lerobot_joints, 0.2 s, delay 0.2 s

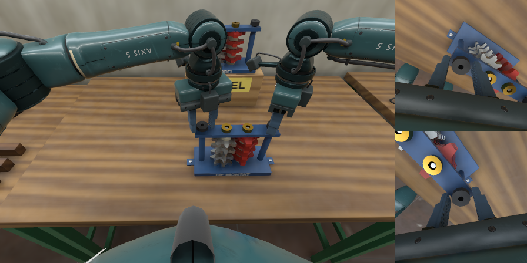R joints 106 46 -104 106 -79 85 -6, 445 -196 158, 0 0 -100, 90 -44 0, 38. L joints 93 11 -86 87 -88 95 95, 446 -20 159, 0 0 -100, 32 -95 0, 38. Torso joints 372. Base. Camera 110 -2 481, 70 -1 -72, -2 -100 0
{"right_j1.pos": 106.4, "right_j2.pos": 46.2, "right_j3.pos": -103.6, "right_j4.pos": 106.1, "right_j5.pos": -79.4, "right_j6.pos": 85.5, "right_j7.pos": -5.6, "right_grip.pos": 35, "left_j1.pos": 92.7, "left_j2.pos": 10.8, "left_j3.pos": -86.1, "left_j4.pos": 87.5, "left_j5.pos": -87.7, "left_j6.pos": 94.5, "left_j7.pos": 95.3, "left_grip.pos": 35, "t1.pos": 371.6, "forward.pos": 0.0, "left.pos": 0.0, "turn_left.pos": 0.0}

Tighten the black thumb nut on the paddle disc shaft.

{"right_j1.pos": 104.4, "right_j2.pos": 46.4, "right_j3.pos": -101.1, "right_j4.pos": 106.0, "right_j5.pos": -80.5, "right_j6.pos": 87.0, "right_j7.pos": -44.2, "right_grip.pos": 35, "left_j1.pos": 93.1, "left_j2.pos": 10.7, "left_j3.pos": -86.5, "left_j4.pos": 87.4, "left_j5.pos": -87.3, "left_j6.pos": 94.2, "left_j7.pos": 134.1, "left_grip.pos": 35, "t1.pos": 371.3, "forward.pos": -0.2, "left.pos": 0.1, "turn_left.pos": 0.0}
